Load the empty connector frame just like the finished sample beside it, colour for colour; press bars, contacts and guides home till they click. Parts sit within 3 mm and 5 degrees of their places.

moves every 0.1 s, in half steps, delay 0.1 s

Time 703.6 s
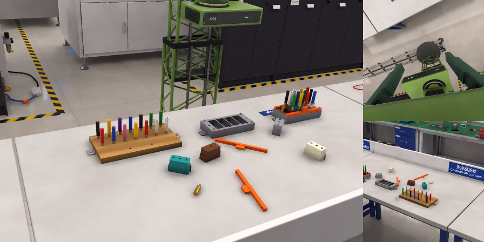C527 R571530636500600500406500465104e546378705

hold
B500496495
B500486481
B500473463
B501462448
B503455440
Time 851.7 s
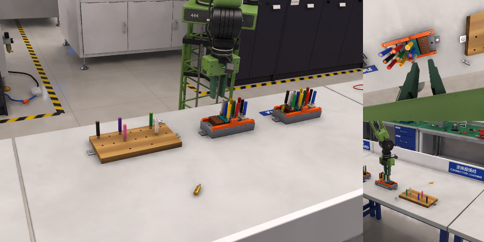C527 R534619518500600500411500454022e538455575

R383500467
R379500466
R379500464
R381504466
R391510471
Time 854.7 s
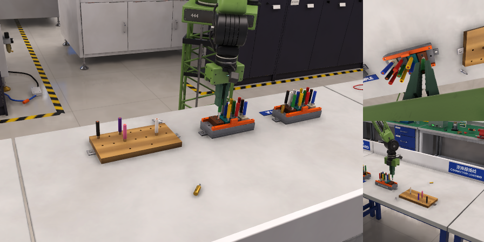C527 R539622509499600500411500454009e540461571

R502506500
hold
hold
R500500500
R500504500
R500506500
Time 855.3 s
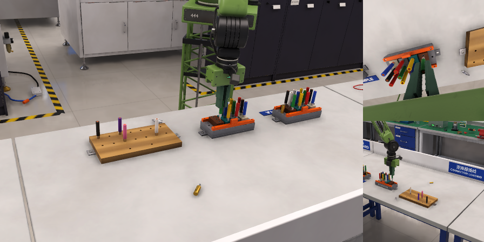C527 R540623509500600500411500454009e541462570

R498506500
R498508500
R500510500
R502510500
R500510500
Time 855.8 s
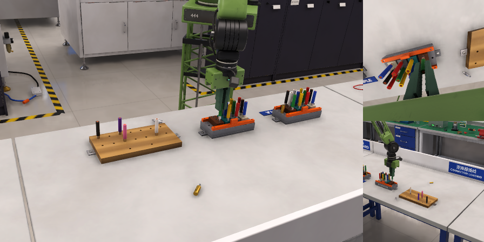C527 R540626509500600500411500454009e541464570

R500510500
R500512500
R500512500
R500514500
R500516500
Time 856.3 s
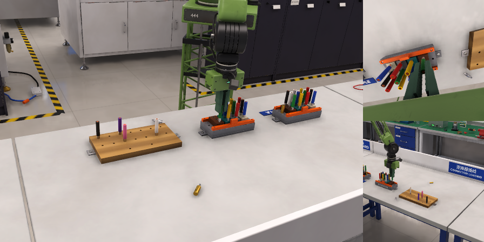C527 R540628509500600500411500454009e541465569

R500518500
R500516500
R500514500
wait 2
R500508500
R500502500500500500510
R500500500
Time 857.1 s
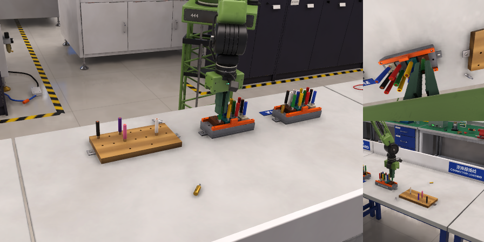C527 R540629509500600500411500454009e541466568

hold
hold
R500498500
R500484500
R498470500
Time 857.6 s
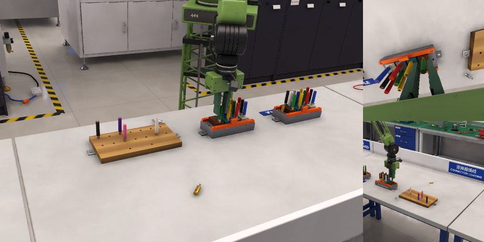C527 R540628509500600500411500454019e541466568

R488460497
R471460490500500500503
R438472483
R408490475
R385502467
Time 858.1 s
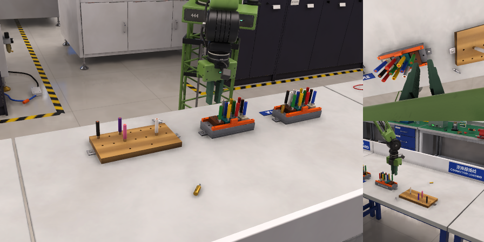C527 R527619505500600500411500454019e532461571

R377502462
R375500462
R381506466
R404526474
R430544480
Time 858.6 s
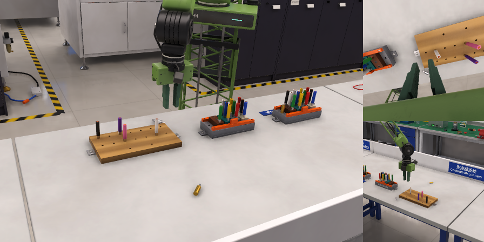C527 R495621496500600501411500454022e511471569

R463560489
R486566495
R498550498498500500500
R500526498498500500478
R500508500
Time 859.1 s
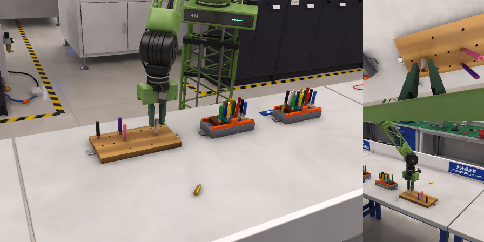C527 R490635494500600500411500454018e507482565

R502504500
hold
hold
R500486500
R504466502
